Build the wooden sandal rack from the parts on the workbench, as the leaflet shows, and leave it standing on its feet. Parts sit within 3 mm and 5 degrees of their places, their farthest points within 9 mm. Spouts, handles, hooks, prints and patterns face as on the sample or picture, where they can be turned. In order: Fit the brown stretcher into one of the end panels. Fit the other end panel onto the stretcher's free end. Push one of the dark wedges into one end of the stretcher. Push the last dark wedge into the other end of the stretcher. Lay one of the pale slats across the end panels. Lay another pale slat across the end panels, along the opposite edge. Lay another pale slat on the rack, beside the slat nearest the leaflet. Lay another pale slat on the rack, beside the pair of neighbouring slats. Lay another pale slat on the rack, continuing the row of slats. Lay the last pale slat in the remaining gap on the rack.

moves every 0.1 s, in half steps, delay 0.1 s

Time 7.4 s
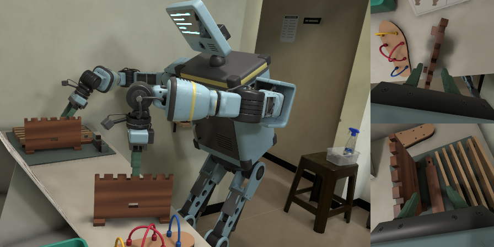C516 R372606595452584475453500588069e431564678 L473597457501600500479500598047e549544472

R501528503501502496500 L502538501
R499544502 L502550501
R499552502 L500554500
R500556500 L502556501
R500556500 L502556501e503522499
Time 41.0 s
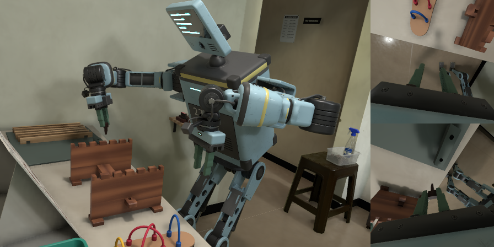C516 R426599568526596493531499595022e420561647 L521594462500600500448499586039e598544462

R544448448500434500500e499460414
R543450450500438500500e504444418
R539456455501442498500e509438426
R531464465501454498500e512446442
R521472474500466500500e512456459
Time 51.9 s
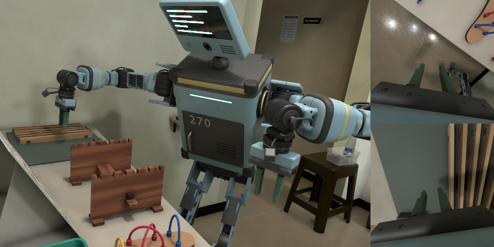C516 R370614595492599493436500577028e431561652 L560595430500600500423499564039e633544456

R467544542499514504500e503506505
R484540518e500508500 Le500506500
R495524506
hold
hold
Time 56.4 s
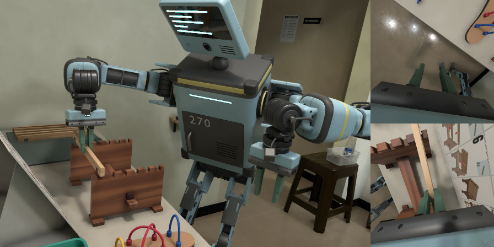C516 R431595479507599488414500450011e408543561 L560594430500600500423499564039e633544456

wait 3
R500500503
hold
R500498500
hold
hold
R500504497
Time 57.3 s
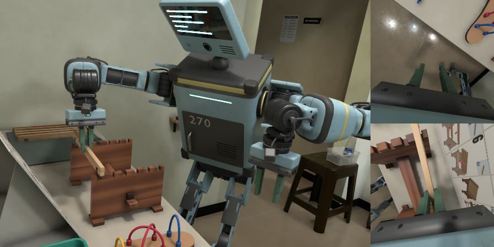C516 R431595480507599487413500450011e408543561 L560594430500600500423499564039e633544456

R500508497
R500516497498500499500
R500522500
R500526500
R500526500
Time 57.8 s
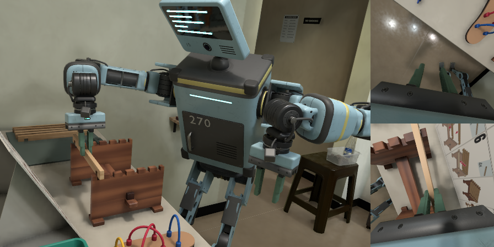C516 R431598479508599487413500450011e407545561 L560595430500600500423499564039e633544456

R500524500
R500522500
R500514500
hold
hold
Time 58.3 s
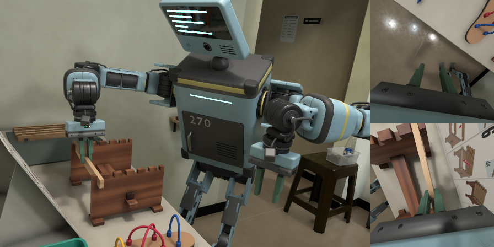C516 R431604479508599487413500450011e407547561 L560594430500600500423499564039e633544456

R500504500500500500517
hold
hold
hold
R499488504
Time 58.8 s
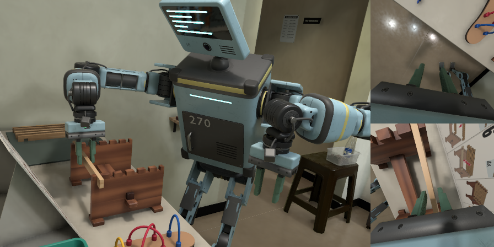C516 R431604479508599487414500450028e407548561 L560595430500600500423499564039e633544456

R495468509
R483454530
R465456560500502500500e484480562
R453460583
R447464597500502500500
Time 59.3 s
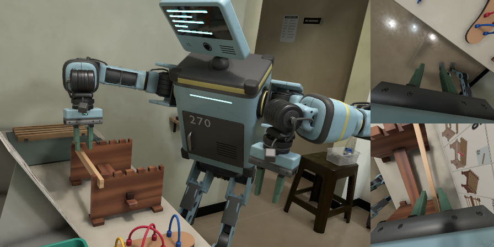C516 R426595489507599486413500451028e405544569 L560594430499600500423499564039e633544456

R446472601500506500500
R443478601500510500500
R442486603501514498500
R442494603503520500500
R442506603502526501500
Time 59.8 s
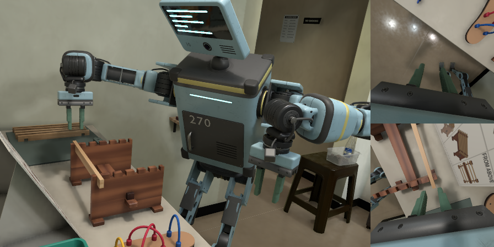C516 R410588517506599485409500459028e403546598 L560595430500600500423499564039e633544456

R443516601500532500500
R443526601500538500500
R443532601502544501500
R443536601503546500500
R443536598501546498500e542526575 Le499500502
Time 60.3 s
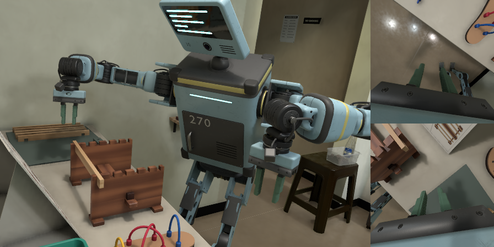C516 R394594546500599485400499493028e410553626 L560594430500600500423499564039e633544456

R443536598500546500500e542526568
R444534597500544500500e543522560 Le499500502
R443534598500546500500e542516552
R443538601502546501500e541512545
R443538601503546500500e537510540
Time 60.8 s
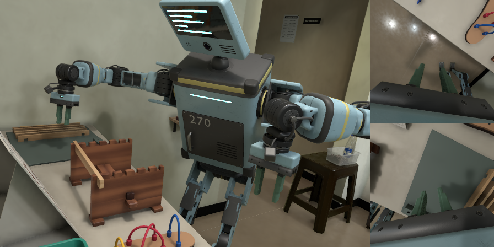C516 R378604574495599486407500537028e422558644 L560594430500600500423499564039e633544456

R443536601500546500500e531508532
R441536600500544500500e525508526
R443536601502546501500e519506518
R448536589502542501500e511504512
R455540580500536500500e505504507
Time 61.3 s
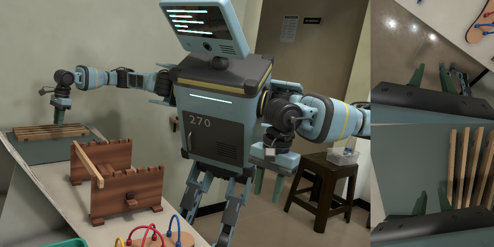C516 R362615602489599490431500573028e430561652 L560594430500600500423499564039e633544456

R468542557500526500500e500504503
R481542531502514501500e498506499 Le500504500
R492530512
R499514502
R501502498500500500500
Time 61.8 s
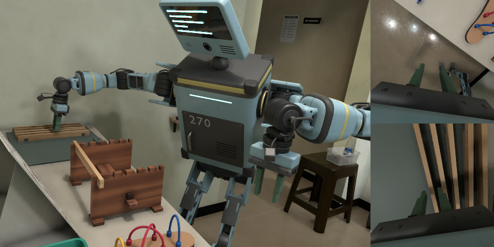C516 R356624613488599492444499583028e431562652 L560594430500600500423499564039e633544456

hold
R500500500
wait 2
R500516500
R500530500
R500534500
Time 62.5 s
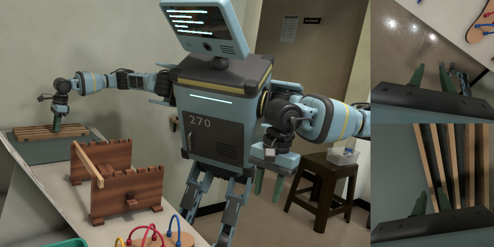C516 R356626613488599492444499583028e431562652 L560594430500600500423499564039e633544456

R500532500500500500472
R500520500
hold
hold
R502496501
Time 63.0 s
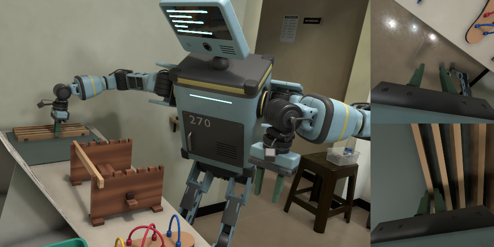C516 R356632613488599492444500583011e430562651 L560594430500600500423499564039e633544456

R503478497
R508454488500496500500e506502505
R527440465500488500500
R548434441500478500500
R563436423501472498500
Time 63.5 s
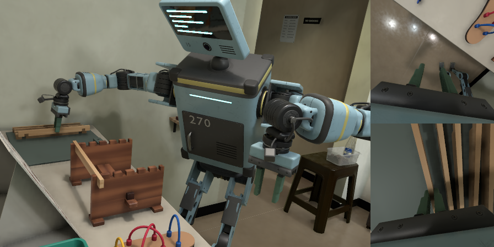C516 R359624609488599492441500581011e432562653 L560594430500600500423499564039e633544456

R570442415500468500500e497496497
R571446411498466499500e491500489
R572446409498466499500e485496484
R572446409500468500500e477492478
R571448411500468500500e466494471
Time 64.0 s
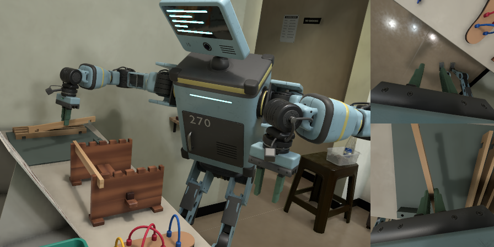C516 R377607586491599489420499560011e430560652 L560594430500600500423499564039e633544456

R574448410500466497500e460492463
R576450410500466497500e455488457
R580458413498466499500
R584466414500466500500
R590476416500466500500
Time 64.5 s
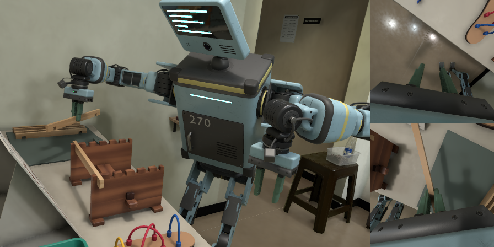C516 R398594561495599487405500532011e420557641 L560595430500600500423499564039e633544456

R593484419498466499500
R595490423498468499500
R599496424501468498500
R600500425500468497500
R600500425498466499500e469472392
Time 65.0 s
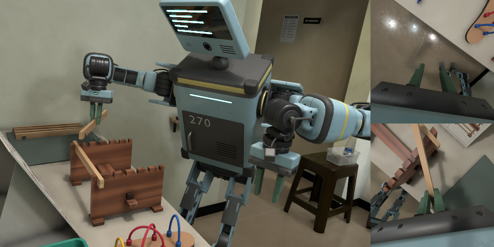C516 R424590539499599486400500501011e408551620 L560594430500600500423500564039e633544456

R599500427498466499500e476468383
R600500425500468500500e485468372
R598500425500470500500e499472365
R596498424498468499500e511472367
R591502430498470499500
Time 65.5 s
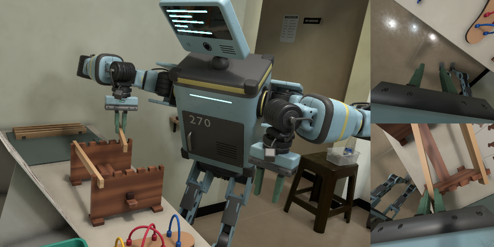C516 R452590517504599487405500469011e403543585 L560594430500600500423499564039e633544456

R582506438498474499500
R558516457498482499500
R531526476500490500500
R511520491500496500500
hold
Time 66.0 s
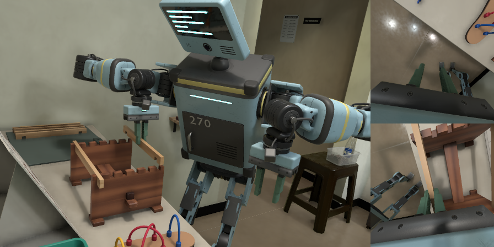C516 R471594503507599488413500450011e408541560 L560595430500600500423499564039e633545456

hold
hold
R500512500498498499500
R498524499
R497530500
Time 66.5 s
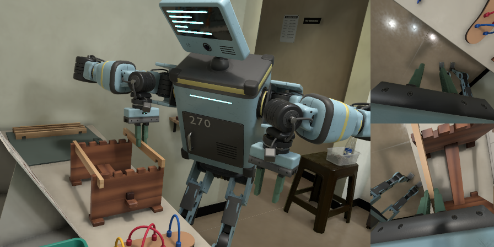C516 R472595503508599487414500449011e408542560 L560594430500600500423499564039e633545456

R500528500
R500528500
R500524500
R500514500
R500504500
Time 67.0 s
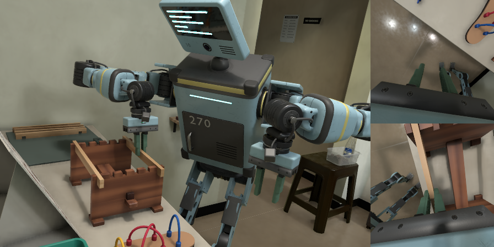C516 R471603503508599487414500449011e408547560 L560595430500600500423499564039e633545456

hold
hold
R500504500500500500514
hold
hold
hold
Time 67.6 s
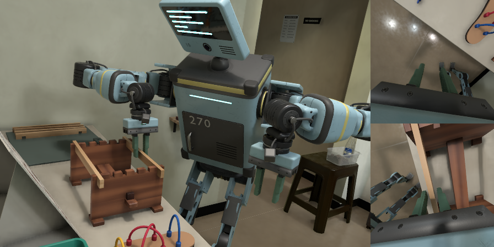C516 R471604503508599487414500449025e408547559 L560595430500600500423499564039e633545456

R500486500
R500464500e503472503
R485448511500508500496e496466523
R461444530500520500500
R436458551500528500500
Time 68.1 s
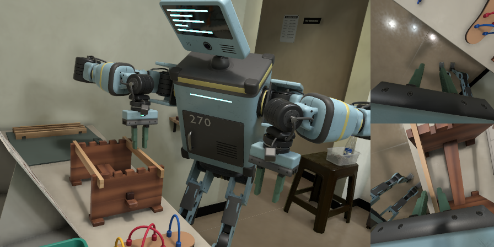C516 R469596505507599487412500453021e408542562 L560595430500600500423499564039e633544456

R416478568500530500500
R405494577500530500500
R401500579500530500500
R403500577500530500500
R403500577500530500500
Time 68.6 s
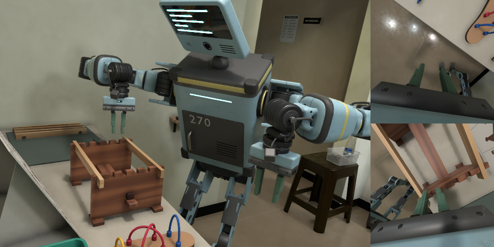C516 R444591524504599485402501480021e403545594 L560594430500600500423499564039e633544456

R405500577503530500500
R403500577503532500500
R401500576502530501500e542526599
R401500576502530501500e541526587
R400500578502530501500e543526573 Le499504502
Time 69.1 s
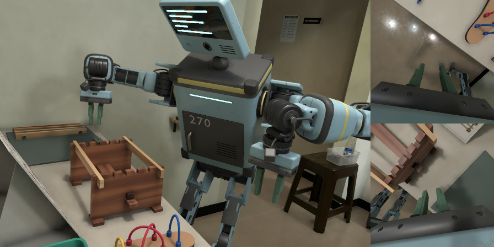C516 R417591546500599485400501509021e411552627 L560595430500600501423499564039e633544456

R401500579502530501500e540522561
R404506579502532501500e538518551
R406512580502532501500e535516545
R407518584502532501500e533512538
R413526586500530500500e531510534
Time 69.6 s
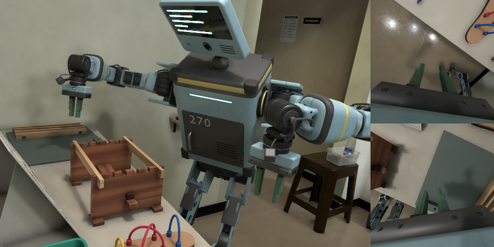C516 R391593569495599486408501538021e422558644 L560595430500600501423499564039e633545456

R419534586500530500500e528508532
R422544589502532501500e525506526
R428548588502532501500e522506521
R429552589502530501500e517506517
R431552591502530501500e509504511
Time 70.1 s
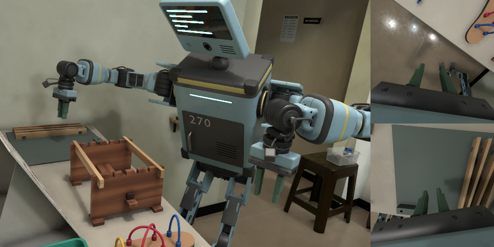C516 R369604594492599489423501564021e430560651 L560595430500600500423499564039e633545456

R432552589500530503500e503502505
R434554583500528503500e496504499
R443554573502524501500e489506491 Le502496501
R460550550502518501500e491508489
R476546525502510501500
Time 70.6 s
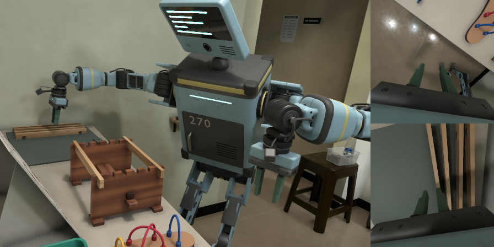C516 R353619617489599492442500581021e430562652 L560594430499600500423499564039e633545456

R491534508
R497516500
hold
hold
hold
hold
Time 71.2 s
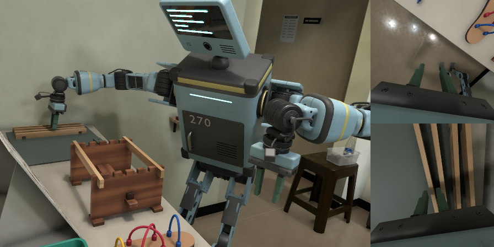C516 R351625620488599493444499583021e429563650 L560594430500600500423499564039e633544456

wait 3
R501516498500502500500
R501530498
R498534499
R498530499497500500479
R501518498
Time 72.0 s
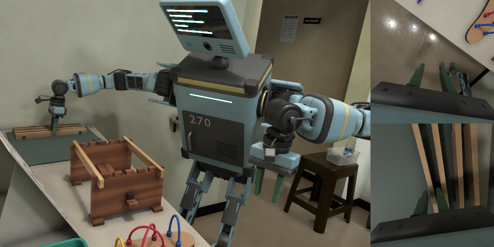C516 R351630619488599493444499583021e428563650 L560594430500600500423499564039e633544456

hold
R500502500
R500498500
R503478497
R508456488500496500500
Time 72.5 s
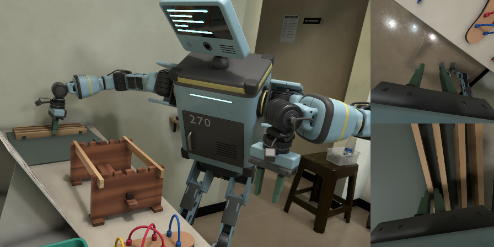C516 R351631619488599492444500583011e428563650 L560595430500600500423499564039e633544456

R525442461502488501500e508496509
R543436434500478500500e509496511
R554440415500472500500e506498505
R562448406500468500500e497494500
R565450403498466499500e491496492
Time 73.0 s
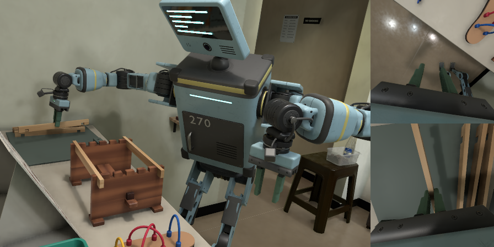C516 R361615603489599490431499572011e431562652 L560594430499600500423499564039e633544456

R566452401500466497500
R563450401500468500500
R564452403500468500500
R564452403498466499500e466492463
R564452403498466499500e459492455
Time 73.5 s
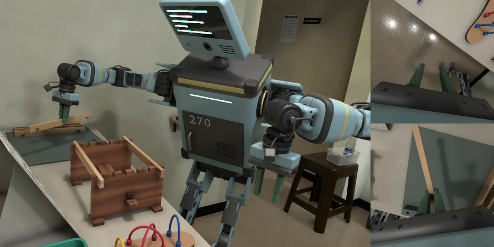C516 R379602576493599488412499547011e426559648 L560595430500600500423499564039e633544456

R563456401498468499500e456486447
R564462400500468500500
R567468400500466500500
R568476398498466499500
R568484398498468499500
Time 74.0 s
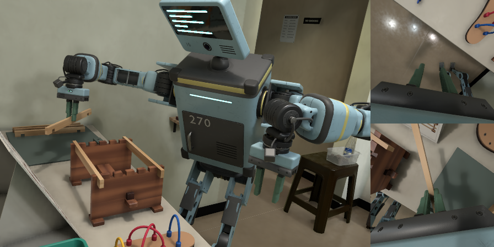C516 R397591548497599486401499517011e413555632 L560594430500600500423499564039e633544456

R570492396500468500500
R570496396500466500500
R569498394500466500500e472472394
R568500395498468499500e481470389
R568498395498468499500
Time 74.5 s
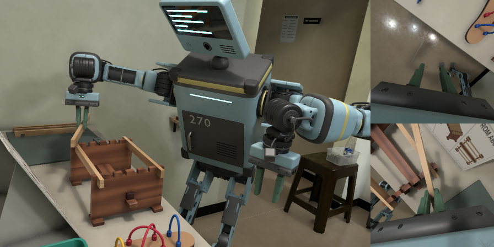C516 R416590519502599486401500485011e404547605 L560594430500600500423500564039e633544456

R570500396500468500500
R568500398499468502500
R564502403497470500500e517486391
R557506415498474499500e522488403
R539516441500482500500
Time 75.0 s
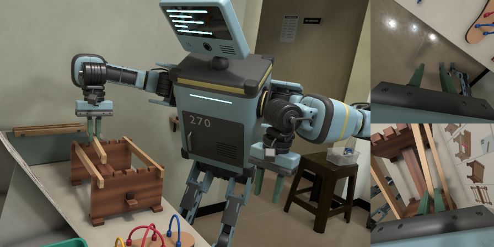C516 R435590491507599487410500456011e404542573 L560595430500600500423499564039e633544456

R522528468500490500500
R506518487498496499500
R500506497
hold
hold
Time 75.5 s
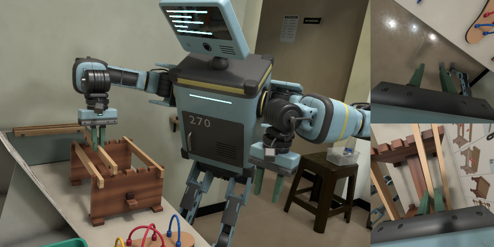C516 R439594484508599487413501450011e407543563 L560594430500600500423499564039e633544456

R499512502499498502500
R499524502
R500528500
R500526500
R500526500
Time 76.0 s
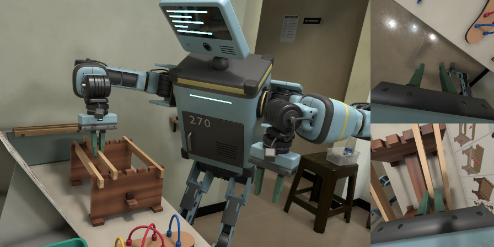C516 R439599484507599487414500449011e407545563 L560594430500600500423499564039e633544456

R500524500
R500516500
hold
hold
R500504500502500501517
hold
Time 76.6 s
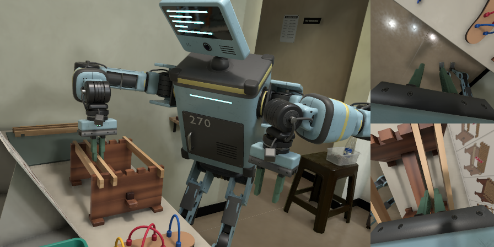C516 R439603484507599487414500449011e407547563 L560594430500600500423499564039e633544456

hold
R500500500500500500500
R497488503
R494468510
R480454530e491480535
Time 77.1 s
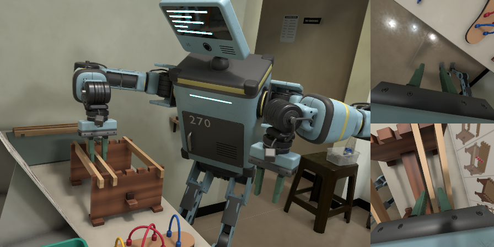C516 R439603484507599487414500449028e407547563 L560595430500600500423499564039e633544456

R461456559e483484569
R446462582500502500500e481492594
R438468594500504500500e484500605
R436470597500504500500e491504613
R436476600500506500500e499510612
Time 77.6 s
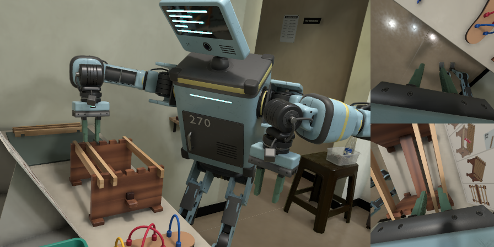C516 R428592501507599486413499451028e403544583 L560594430500600500423499564039e633544456

R436482600500510500500e506516610
R434490599500514500500e514518604
R434500599503522500500
R434508599503528500500
R434520599500534500500
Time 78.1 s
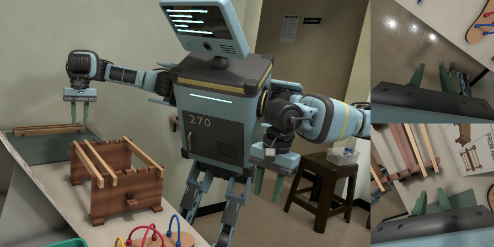C516 R409588529505599485408499462028e405549613 L560594430499600500423499564039e633544456

R434526599500538500500
R436530597500542500500e540526579
R436534597500544500500e543526573
R434534596502544501500e542522565
R434532596502542501500e540516555
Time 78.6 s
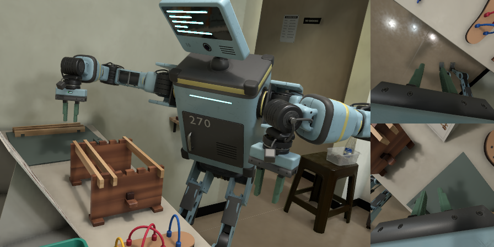C516 R391595557500599485400499498028e417556637 L560595430500600501423499564039e633545456

R436534597500542500500e538514548
R436534597500544500500e536512541
R436534597500544500500e530510533
R434534596500542500500e523508525
R434534599502544501500e519506518
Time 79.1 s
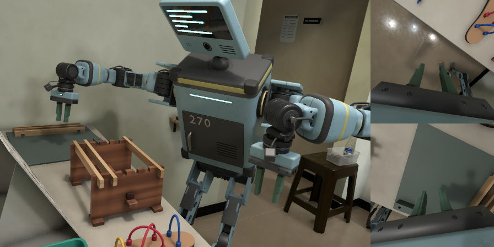C516 R373604585494599486408500539028e427560649 L560594430500600500423499564039e633544456

R436534597502544501500e512506513
R434534599500544500500e505502507
R434534599500542500500e497502500
R439534590502538501500e491502495
R448538579502534501500e489504488 Le500502500
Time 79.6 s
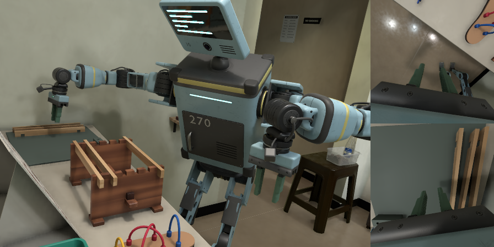C516 R355614612489599490431500573028e430561652 L560594430499600500423499564039e633544456

R462538554500526500500e488506487
R478542529500514500500
R491534511502506501500
hold
hold
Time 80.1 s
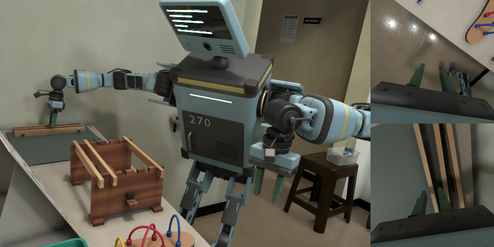C516 R347624626488599493448499585028e428562649 L560595430500600500423499564039e633545456

hold
hold
R500516497
R501532498
R501536498498498499500
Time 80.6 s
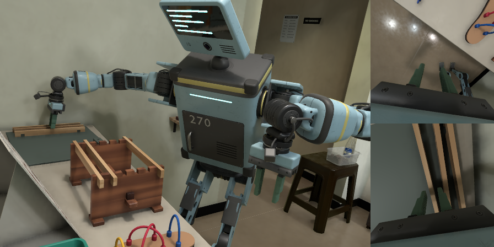C516 R347627626487599493448499585028e428562649 L560594430500600500423499564039e633545456

R501532498498498499472
R500518497
hold
R500500500
R500496500
